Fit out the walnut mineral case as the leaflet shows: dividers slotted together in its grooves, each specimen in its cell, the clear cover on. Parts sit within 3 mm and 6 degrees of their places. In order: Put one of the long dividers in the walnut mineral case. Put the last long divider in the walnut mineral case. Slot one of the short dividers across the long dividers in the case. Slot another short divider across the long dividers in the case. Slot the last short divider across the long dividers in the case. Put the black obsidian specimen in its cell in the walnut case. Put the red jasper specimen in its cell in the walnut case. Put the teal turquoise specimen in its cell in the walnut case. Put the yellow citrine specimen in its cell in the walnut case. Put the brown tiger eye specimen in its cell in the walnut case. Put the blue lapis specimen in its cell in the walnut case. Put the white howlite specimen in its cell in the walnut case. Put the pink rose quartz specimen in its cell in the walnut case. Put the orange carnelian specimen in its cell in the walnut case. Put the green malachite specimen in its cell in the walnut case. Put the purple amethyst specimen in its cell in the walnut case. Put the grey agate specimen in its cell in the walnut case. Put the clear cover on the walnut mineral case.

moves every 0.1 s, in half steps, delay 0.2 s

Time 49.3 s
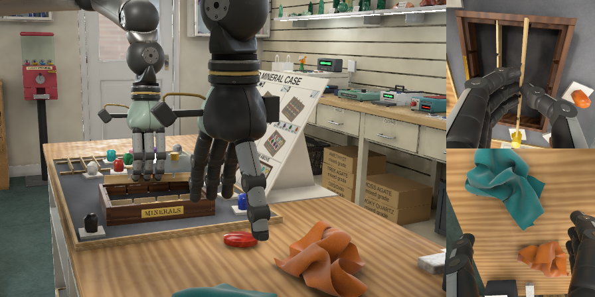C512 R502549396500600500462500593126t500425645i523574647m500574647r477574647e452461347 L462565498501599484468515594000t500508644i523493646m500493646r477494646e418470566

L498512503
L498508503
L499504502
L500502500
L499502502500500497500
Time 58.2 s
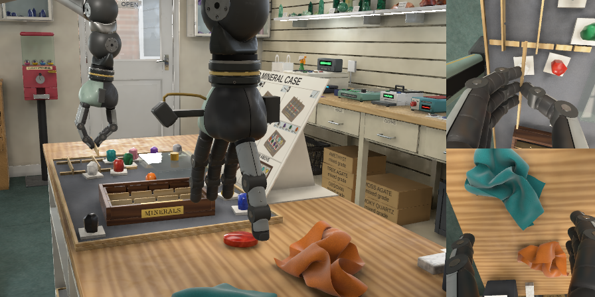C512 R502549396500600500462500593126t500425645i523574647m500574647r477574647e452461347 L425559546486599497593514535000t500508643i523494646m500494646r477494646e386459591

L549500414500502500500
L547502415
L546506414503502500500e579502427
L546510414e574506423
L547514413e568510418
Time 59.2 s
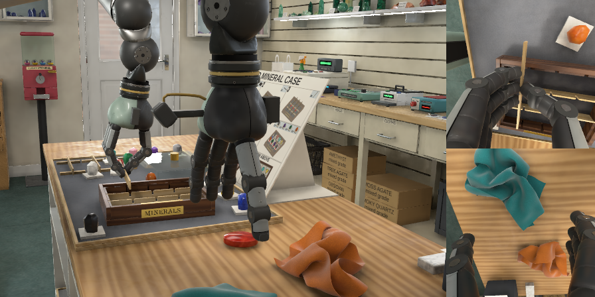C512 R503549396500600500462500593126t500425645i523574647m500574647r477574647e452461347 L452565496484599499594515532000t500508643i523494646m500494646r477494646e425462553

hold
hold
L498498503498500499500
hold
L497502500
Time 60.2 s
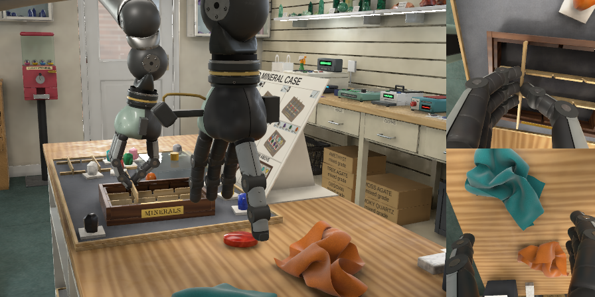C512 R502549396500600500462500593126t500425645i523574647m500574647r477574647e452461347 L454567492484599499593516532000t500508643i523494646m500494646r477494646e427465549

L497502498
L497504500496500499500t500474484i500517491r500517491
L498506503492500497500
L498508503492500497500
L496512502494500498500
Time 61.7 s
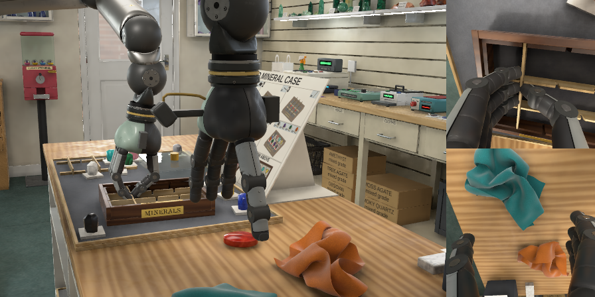C512 R502549396500600500462500593126t500425645i523574647m500574647r477574647e452461347 L454574492485599494594516531000t500509644i523493646m500493646r477493647e426470552

Lm500499500r500499500
Lt500500499i500499500
Lt500502500i500497500m500498500r500498500
Lt500502499r500497499
Lt500502500
Li500498500m500498500r500497500
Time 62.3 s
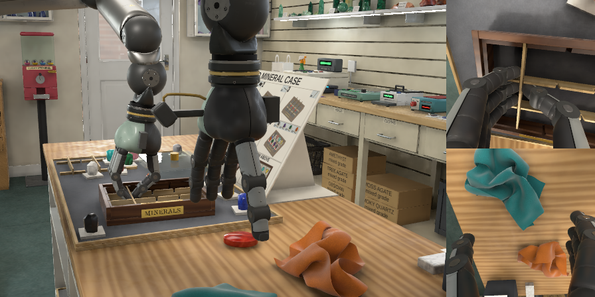C512 R502549396500600500462500593126t500425645i523574647m500574647r477574647e452461347 L454574492485599494594516531003t500511644i523490646m500491646r477491647e426470552

L499496502t500501501i500498500m500498500
L500482500t500502501m500498500
L497466500t500502501m500498500
L490450510i500499500
L481442525
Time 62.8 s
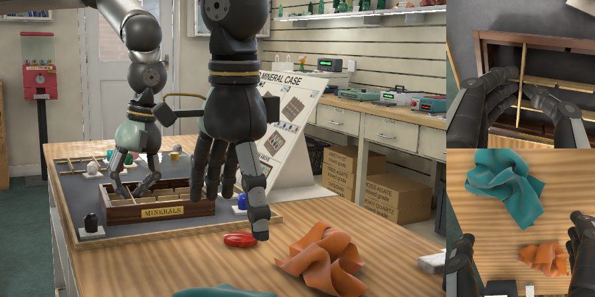C512 R502549396500600500462500593126t500425645i523574647m500574647r477574647e452461347 L454571492486599494594516531008t500513644i523488646m500488646r477488646e426468553

L464456550
L449476569500498500500e456478564
L442490582e447484573
L439496587500498500500e440494575
L439500587e435496571
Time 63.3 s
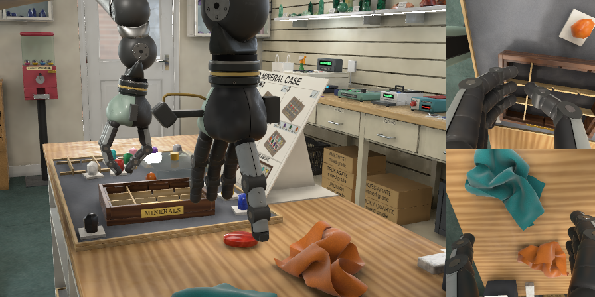C512 R502549396500600500462500593126t500425645i523574647m500574647r477574647e452461347 L445562507486599494594515532009t500514644i523487646m500487646r477488646e415461568

L437500585
L437498585502498501500
L439498587
L439500587500498500500
L440500585e410504552
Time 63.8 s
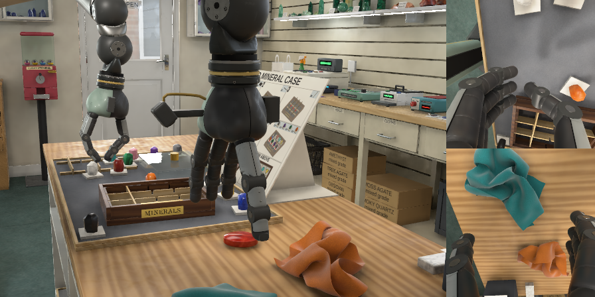C512 R502549396500600500462500593126t500425645i523574647m500574647r477574647e452461347 L430562529486599494593515534009t500514644i523487646m500487646r477488646e394461587

L440502585501498498500e410506542
L440502585e406514537
L437506585502498501500e400518534
L439506587e402522526
L442506582e407526519
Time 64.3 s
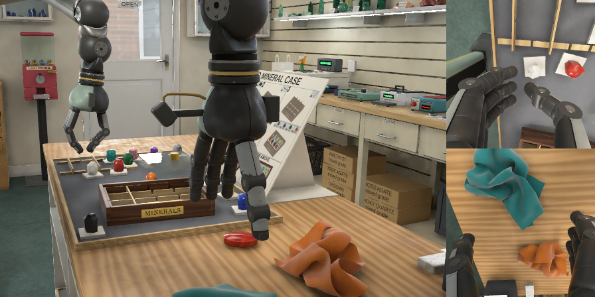C512 R502549396500600500462500593126t500425645i523574647m500574647r477574647e452461347 L414562553488599494593514535009t500514644i523487646m500487646r477488646e366464600

L447506575501498498500e413528511
L461506558
L475504536
L488500516
hold
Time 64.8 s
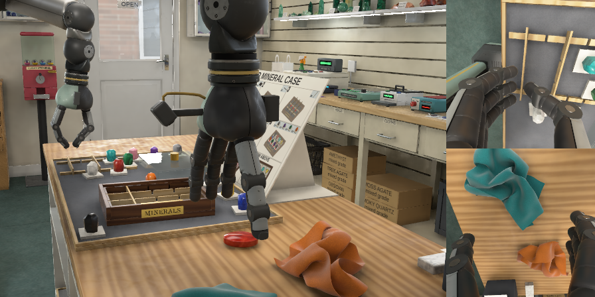C512 R502549396500600500462500593126t500425645i523574647m500574647r477574647e452461347 L400564574488599494592513537009t500514644i523487646m500487646r477488646e345470603

hold
hold
hold
hold
L497512500
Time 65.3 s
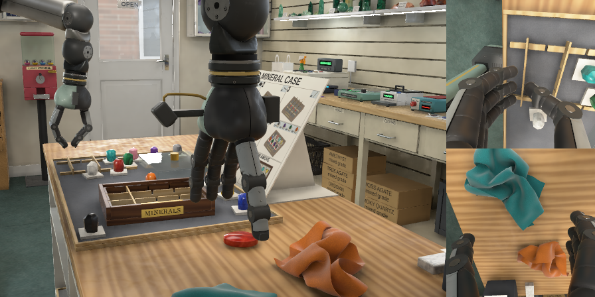C512 R502549396500600500462500593126t500425645i523574647m500574647r477574647e452461347 L400564574488599495592513537009t500514644i523487646m500487646r477488646e344471603

L497524500
L497534500
L497538500
L498536499
L498530499
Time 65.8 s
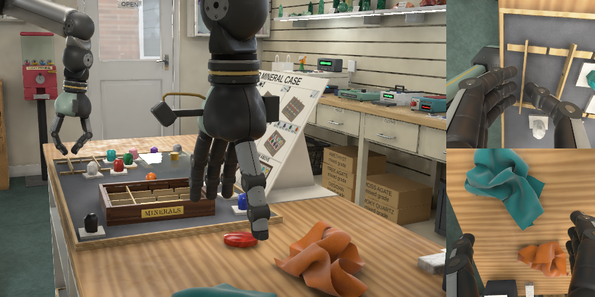C512 R502549396500600500462500593126t500425645i523574647m500574647r477574647e452461347 L400571574488599495592513537009t500514644i523487646m500487646r477488646e346473603

L497522500
L497516500
L498508499
hold
hold
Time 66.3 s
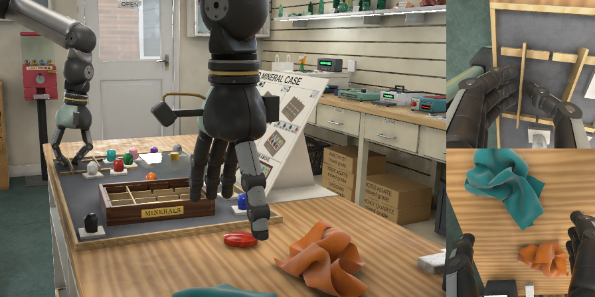C512 R502549396500600500462500593126t500425645i523574647m500574647r477574647e452461347 L400577574488599495592513537009t500514644i523487646m500487646r477488646e348474603

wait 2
Lt500499500i500501500m500501500r500501500
Lt500496500i500505500m500504500r500504500
hold
Lt500496500i500505500m500504500r500504500
Lt500496500i500505500m500504500r500504500
Lt500501500i500505500m500504500r500504500
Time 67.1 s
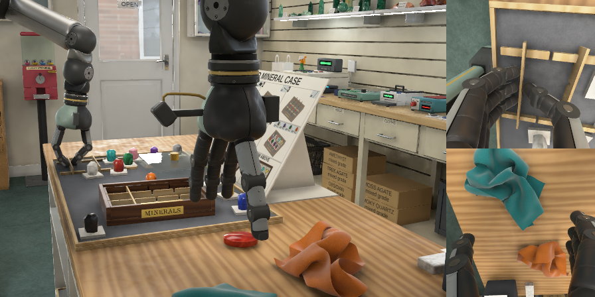C512 R502549396500600500462500593126t500425645i523574647m500574647r477574647e452461347 L400577574488599495592513537002t500511645i523492647m500491646r477492646e348474603

Lt500499500i500501500m500500499r500501500
Lt500488495i500506497m500505498r500505498
Lt500476487i500511494m500510495r500510495
Lt500470481i500516492m500515493r500515492
Lt500472482i500516492
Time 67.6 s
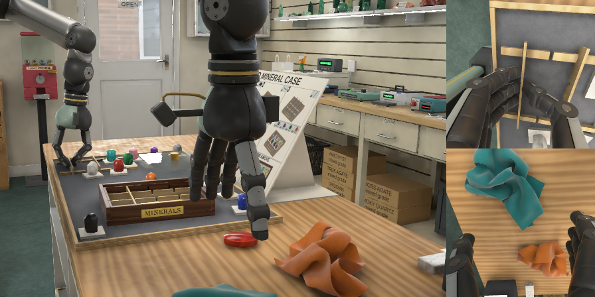C512 R502549396500600500462500593126t500425645i523574647m500574647r477574647e452461347 L400577574488599495592513537000t500509644i523493647m500493646r477493647e348474603

L497496500i500517491m500516492r500517491
L497484500m500516493
L500468497
L512448484e512476497
L526434469e536460492
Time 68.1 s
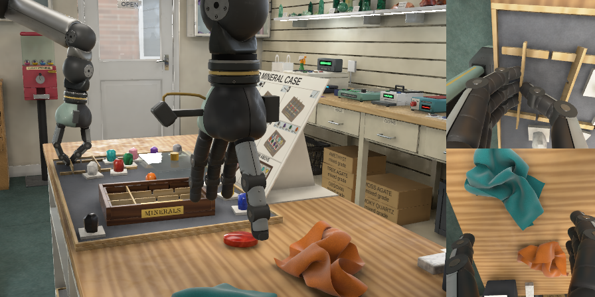C512 R502549396500600500462500593126t500425645i523574647m500574647r477574647e452461347 L400574574488599495592513537000t500508644i523494646m500493646r477493646e346474603

L542436449502502501500
L558450431
L565472422500502503500
L568488418
L567498420502500501500
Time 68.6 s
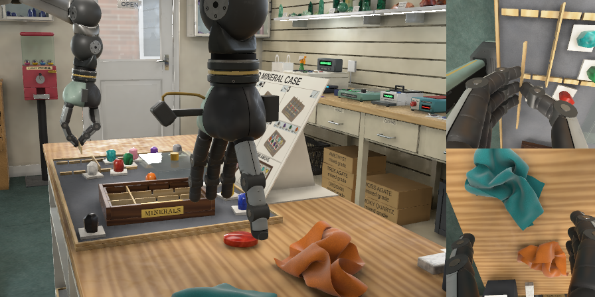C512 R502549396500600500462500593126t500425645i523574647m500574647r477574647e452461347 L413560559487599496593513535000t500508644i523494646m500493646r477493646e365463600

L564500420e611484451
L565498419500502500500e604486446
L565498422e595494442
L567500420501502498500e592498437
L568500421501502498500e586500430
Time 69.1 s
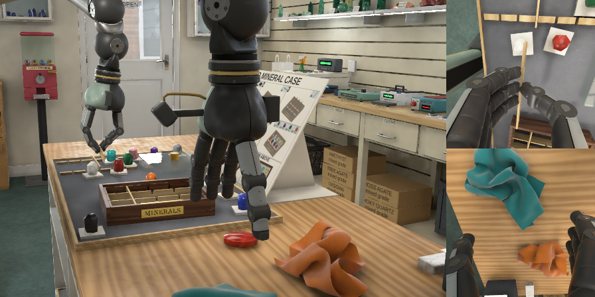C512 R502549396500600500462500593126t500425645i523574647m500574647r477574647e452461347 L432560536486599497593514535000t500508644i523494646m500493646r477493646e394459586

L567504423500502500500e580508428
L567508420500502500500e576512424
L565514422501502498500e572512416
L566514424501502498500
L563514425501502498500
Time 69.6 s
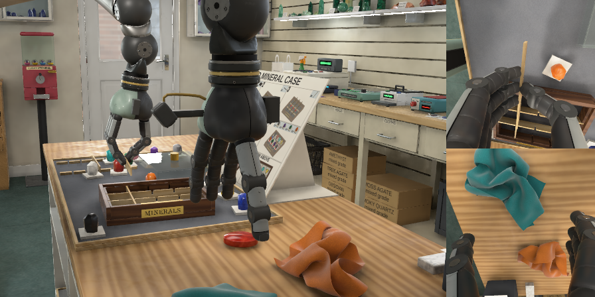C512 R502549396500600500462500593126t500425645i523574647m500574647r477574647e452461347 L451562513485599498593515533000t500508644i523494646m500493646r477493646e416460565

L559514429501502498500
L543510447
L526506469
L510502487
hold
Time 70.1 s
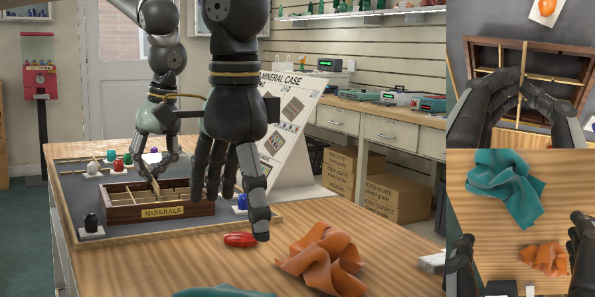C512 R503549396500600500462500593126t500425645i523574647m500574647r477574647e452461347 L465566496485599500594515532000t500508644i523494646m500493646r477493646e428464546

hold
hold
L497506500500500500500
L496512502
L496512502
